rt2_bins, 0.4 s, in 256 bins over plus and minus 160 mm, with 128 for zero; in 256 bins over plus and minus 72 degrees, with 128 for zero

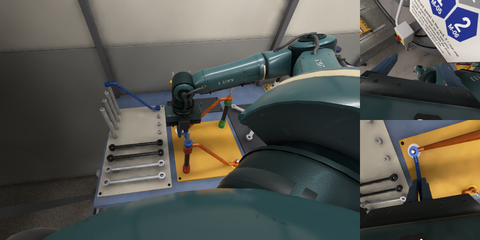R 358 -308 74, 0 0 -100, -57 -82 0, 10. L 107 322 525, 54 -2 -84, 9 -99 8, 110. Base. Head -42 48. Camera 88 -53 560, 50 -45 -74, -67 -74 0

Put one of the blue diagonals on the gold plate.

0 128 128 128 128 128 128 172 128 128 128 128 128 128 0 128 128 128 128 128
